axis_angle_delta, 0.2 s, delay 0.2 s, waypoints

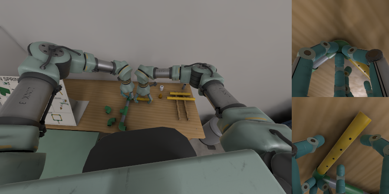R 519 -41 23, 1 1 -100, -98 18 -1, 74, tips 0 -40 146, 38 26 147, -43 25 147. L 541 59 38, 1 1 -100, 91 -42 1, 9, tips 0 12 145, 16 -3 146, -7 -6 145. Base. Head -7 53. Camera 98 -9 601, 60 -7 -80, -12 -99 0

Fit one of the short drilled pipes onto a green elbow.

right position: -0.3 -1.7 2.3; rotation: 0.36 0.88 -0.31 0.1; gripper: 6.4; thumb: 0.0 0.1 0.1; index: -0.4 -0.5 0.0; middle: 0.8 -0.5 0.0
left position: -0.2 0.0 -1.1; rotation: -0.36 0.81 -0.47 1.1; gripper: 0.0; thumb: 0.0 -0.4 -0.2; index: -0.9 0.0 -0.4; middle: 0.5 0.6 -0.3
base: 0.0 0.0 0.0
head: -0.1 0.0
